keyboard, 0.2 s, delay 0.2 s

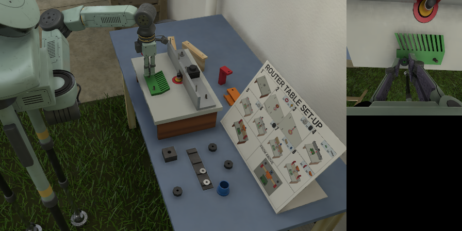R -99 856 1118, -1 100 0, 33 1 -94, 20. Base. Camera 1030, 0 71 70, 100 -1 0

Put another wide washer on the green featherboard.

> d1 f4 x5
